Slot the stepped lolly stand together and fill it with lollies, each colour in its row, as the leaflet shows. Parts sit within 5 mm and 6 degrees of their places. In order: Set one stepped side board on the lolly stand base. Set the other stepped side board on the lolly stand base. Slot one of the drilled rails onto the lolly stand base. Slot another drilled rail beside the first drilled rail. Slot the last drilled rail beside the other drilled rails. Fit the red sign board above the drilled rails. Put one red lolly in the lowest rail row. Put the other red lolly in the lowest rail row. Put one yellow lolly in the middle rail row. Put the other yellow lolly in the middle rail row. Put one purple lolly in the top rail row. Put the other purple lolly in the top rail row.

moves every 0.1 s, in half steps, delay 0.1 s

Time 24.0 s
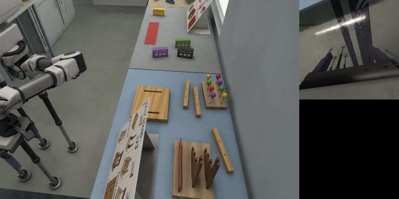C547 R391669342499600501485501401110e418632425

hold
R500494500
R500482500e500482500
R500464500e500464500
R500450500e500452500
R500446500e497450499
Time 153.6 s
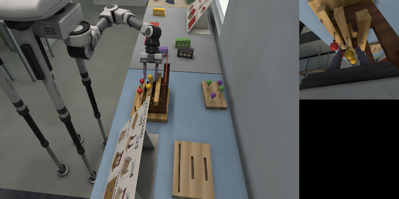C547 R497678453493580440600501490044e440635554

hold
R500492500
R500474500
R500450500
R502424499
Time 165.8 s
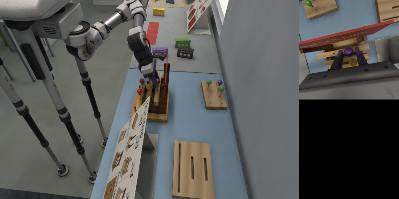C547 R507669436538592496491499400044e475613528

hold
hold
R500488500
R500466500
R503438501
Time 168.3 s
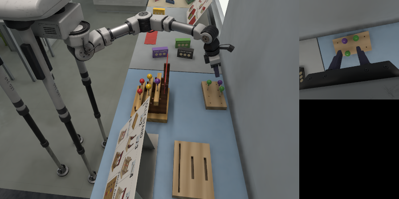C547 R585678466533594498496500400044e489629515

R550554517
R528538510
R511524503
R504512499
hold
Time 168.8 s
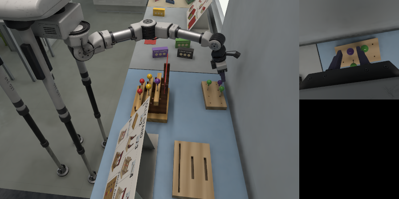C547 R596690470533594499497499400044e494636507

hold
hold
R498504501
R498522501
R498540501
R500548500
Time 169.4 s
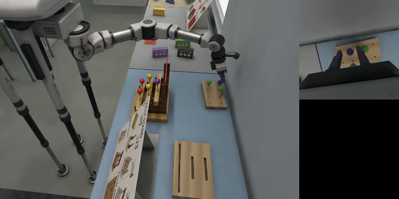C547 R596692470534594499497500400044e494637507

R501544502
R499528503
R500510500
hold
R500500500501500502460
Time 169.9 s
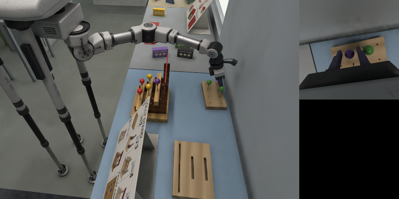C547 R596701470533594499497500400044e494641508

R500500500501500502460
R500498500500500500460
R500498500499500498464
hold
hold
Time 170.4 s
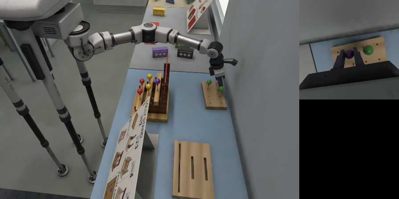C547 R596700470533594499497500400026e494641507

hold
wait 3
R500480500
R499458498
R496436499e501474502
R489426497501500502500e499470503
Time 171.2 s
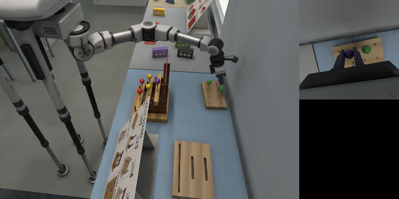C547 R596695470533594499497500400025e494639508

R471414495
R450408489
R432410487500502500500
R423416483501502502500
R418422483501502504500
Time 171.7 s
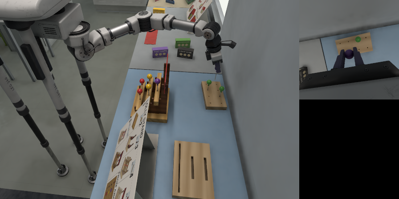C547 R584672468534594499497500400025e490628514

R417424483501504504500
R417424483
R416422482
R416422482499502503500
R414424482
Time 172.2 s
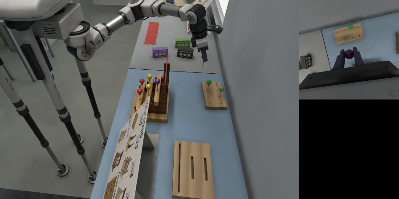C547 R563651463533595499495501400025e480616523

R412426483501502502500
R412428483
R410432482e472468511
R407438480499502504500e472470511
R401450480e468472513
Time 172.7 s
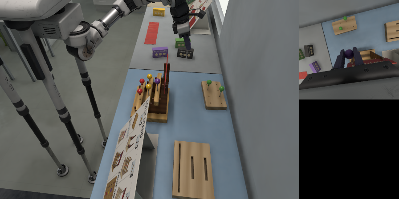C547 R540632459532595499494501400025e471605528

R396466480
R399506481
R410544482501502502500
R432580487
R455600492
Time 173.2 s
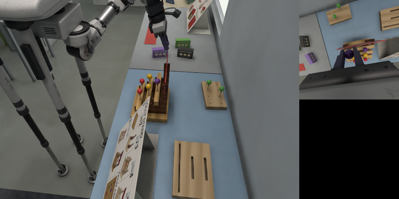C547 R515632454531595499492501400025e463602533

R475606494
R486600496
R491584499
R496566499
R498542501
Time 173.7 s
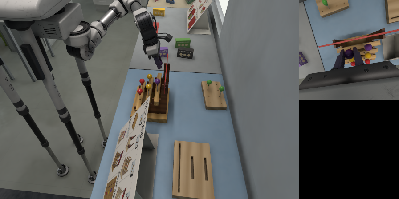C547 R509657452530595499492501400025e463612538

R500522500
R500508500
R500504500
hold
hold
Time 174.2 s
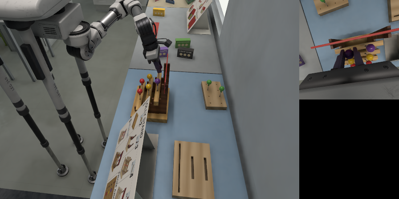C547 R509662453531595498492501400025e463615538

hold
R500502500
R499506503499500498500
R499508504
R499508504
R499510503
R500510500
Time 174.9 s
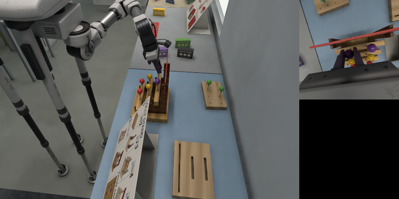C547 R509663453531595498492501400025e462616539

R500510500
R500510500
R500510500
R500510500
R500512500
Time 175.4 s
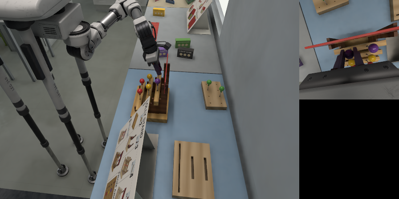C547 R509666453531595498492501400025e462617540

R500512500
R500510500
R500510500
R500508500
hold
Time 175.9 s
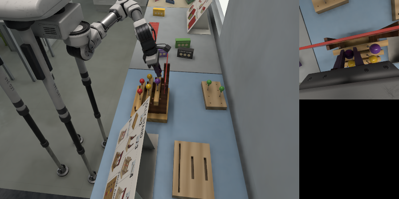C547 R509669453531595498492501400025e463618540

hold
R500502500500500500519
hold
hold
hold
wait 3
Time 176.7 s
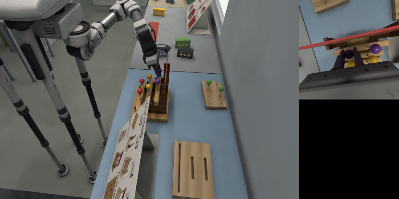C547 R509669453532595498492501400025e463618540

hold
hold
hold
R500488500
R500468500
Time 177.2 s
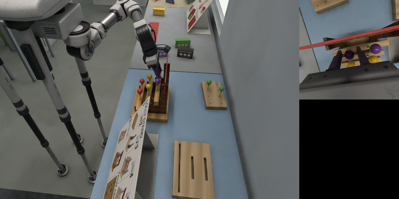C547 R509669453531595498492501400044e463618540

R496444501
R487420500
R471408501
R451414504
R445432506
